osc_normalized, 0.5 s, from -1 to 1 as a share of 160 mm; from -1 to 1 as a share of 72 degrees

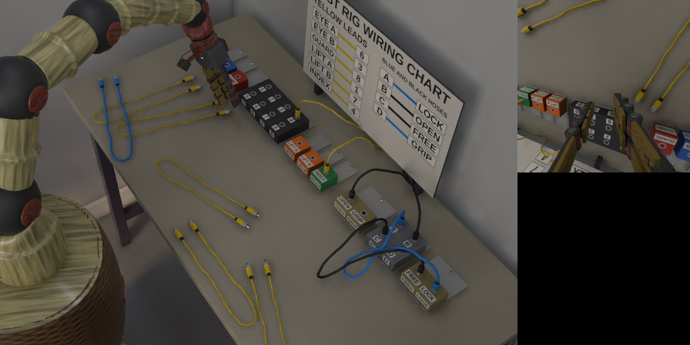R 520 502 122, 28 -20 -94, -51 80 -32, 33. Base. Camera 354 -866 1502, 11 62 -78, 99 -17 1

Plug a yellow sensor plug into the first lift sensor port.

[-0.129, 0.315, -0.268, 0.192, 0.070, -0.267, 0.50, 0.000, 0.000, 0.000]
